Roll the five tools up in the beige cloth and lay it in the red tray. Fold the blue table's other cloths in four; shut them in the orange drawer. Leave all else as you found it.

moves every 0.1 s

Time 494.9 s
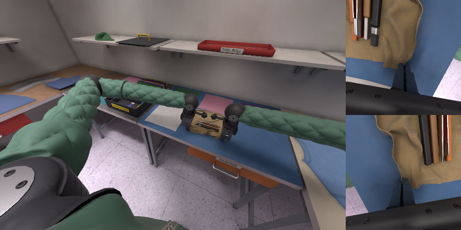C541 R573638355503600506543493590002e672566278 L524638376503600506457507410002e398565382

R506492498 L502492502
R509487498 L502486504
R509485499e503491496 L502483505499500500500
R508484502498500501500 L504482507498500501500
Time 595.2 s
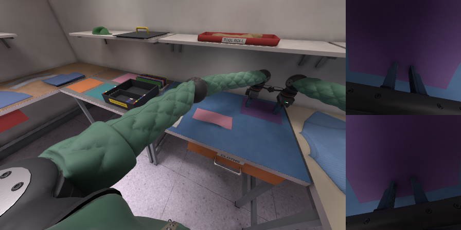C541 R674627404500600500548500588033e672554278 L637627424500600500453500412032e523563367

hold
R499502500500500500496 L498502499500500500494
hold
R499502499500500500497
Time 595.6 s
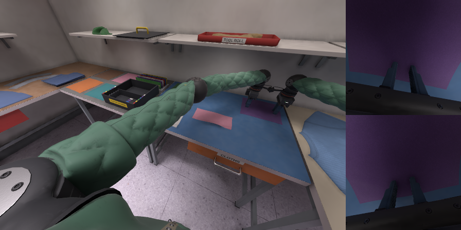C541 R674627404500600500548500588027e672554278 L637627424500600500453500412027e523563367

hold
R498502499500500500496 L498502499500500500493
hold
R499502499500500500497
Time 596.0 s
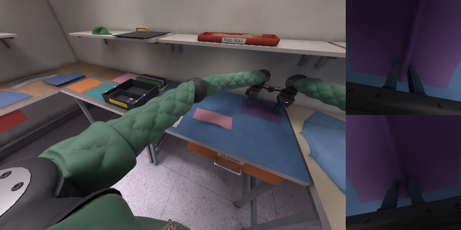C541 R674627404500600500548500588022e672554278 L637627424500600500453500412021e523563367

hold
R499502499500500500496 L498502498500500500494
hold
R498502499500500500497
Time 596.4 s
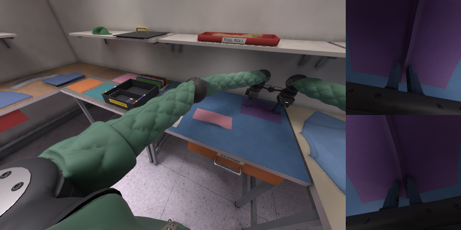C541 R674627404500600500548500588017e672554278 L637627424500600500453500412016e523563367

hold
R499502499500500500496 L498502499500500500494
hold
R499502499500500500497
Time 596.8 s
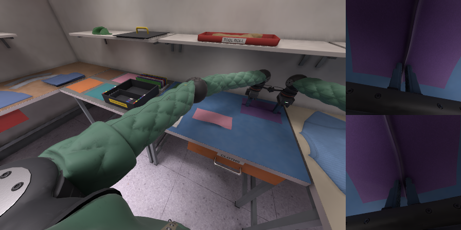C541 R674627404500600500547500588011e672554278 L637627424500600500453500412010e523563367

hold
R499502499500500500497 L498502498500500500497
hold
R499502499500500500497 L498502499500500500503
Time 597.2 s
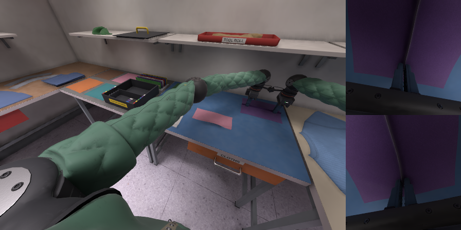C541 R674627404500600500547500588002e672554278 L637627424500600500453500412004e523563367

hold
L498502498500500500495
hold
hold
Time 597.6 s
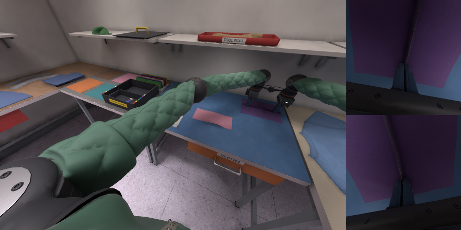C541 R674627404500600500547500588002e672554278 L637627424500600500453500412002e523563367

hold
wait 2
R498497498502500499500e498500504 L498497498502500499500
R497490497504500498500 L497490497504500498500
R497481496506500497500 L497481496505500497500
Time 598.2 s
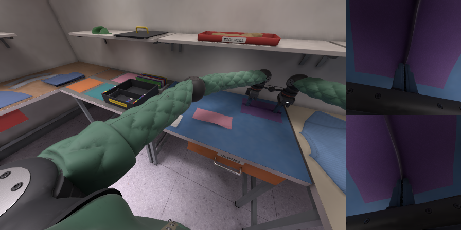C541 R674626403501600503547497588002e673551275 L637626423501600503453503412002e520561369

R496474495507500496500 L496474495507500496500
R496473493507500496500 L495473493508500496500e490489507
R495475492507500496500 L494475492507500496500e489490506
R494478490508500497500 L494478490507500496500e490491507
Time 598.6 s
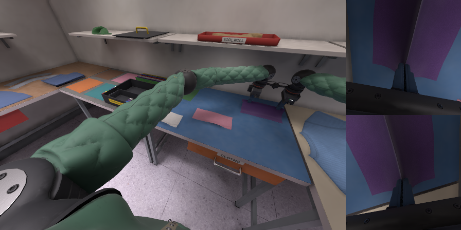C541 R673617401506599513547485587002e677547267 L635616421506599514453515413002e510556375

R493481488508500497500 L493481488507500496500
R493483486507500497500 L492482486507500497500
R492477487507500496500 L492478486507500496500
R491479485507500496500e506494485 L491480485507500496500
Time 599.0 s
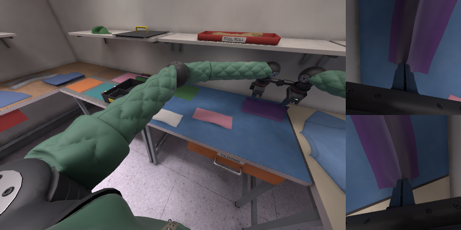C541 R670607396511596524546473585002e681544257 L633607416512596524454527415002e501549379

R492480485507500497500 L491481486507500497500
R491482484506500497500 L491482484506500497500
R490487483504500498500 L490486483504500498500
R489487482 L489487482502500499500
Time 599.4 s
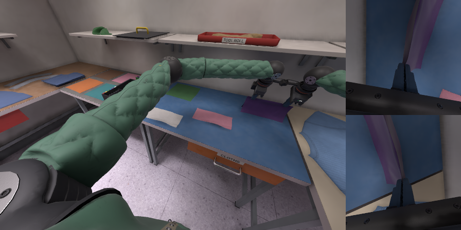C541 R667601390516593532545464582002e685542248 L629601410516593533456536418002e494545383

R489488480501500500500 L488489480
R488489479501500499500 L488490479500500500500
R488490479 L488490479501500500500e496497501
R488493479 L488492479e495497501
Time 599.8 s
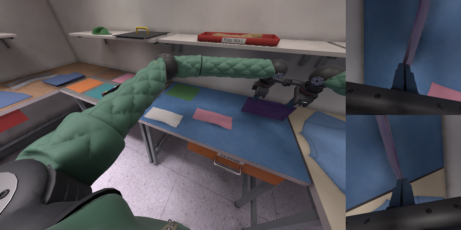C541 R662597381517593534544462581002e687541240 L625598401516593534456537418002e489542384

R488496478500500500500 L488495478e496500501
R488499478e503501489 L488499478e496505501
R488501479e503502489 L488502479500500500500e497505501
R489506481502500499500e503505488 L489507481502500499500
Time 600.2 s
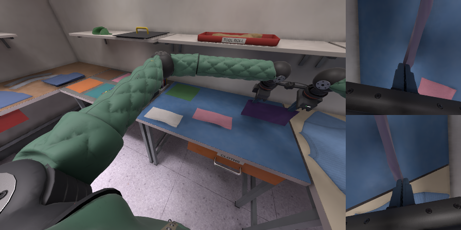C541 R658597372517593534544462581002e688541234 L620597392516593534456538419002e485541385

R490511483504500498500 L490511483504500498500
R491513485505500498500 L491514484505500497500
R491515485505500498500 L491515485505500497500
R492515484504500498500 L492514485504500498500
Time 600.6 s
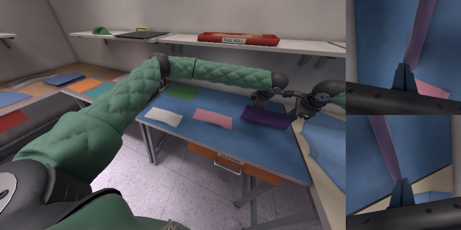C541 R654603366519590540543456579002e690544227 L617603386520589540457545421002e482543387

R491515484504500498500 L491514484504500498500
R491514484505500498500 L491514484504500498500
R491514484505500498500 L491515484504500498500
R491513484504500498500 L491514483505500498500e502509500
